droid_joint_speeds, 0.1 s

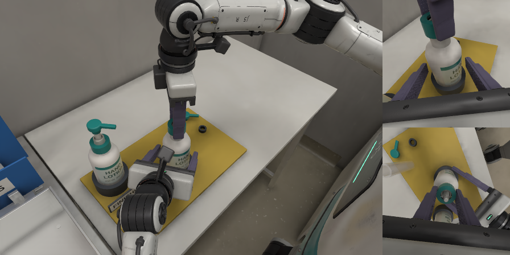R joints 99 1 -85 69 -84 98 -165, 481 45 194, 0 0 -100, -81 59 0, 41. L joints 21 42 -34 120 63 -49 165, 477 51 95, 45 -74 -50, -85 -52 0, 88. Torso joints 337. Base. Camera 196 332 627, 44 -52 -73, -73 -68 5

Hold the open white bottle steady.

[-0.02, 0.01, -0.01, 0.03, -0.01, -0.02, 0.01, 0.75, 0.05, -0.14, -0.09, -0.12, -0.11, 0.01, -0.01, 0.31, 0.000, 0.000, 0.000, 0.00]
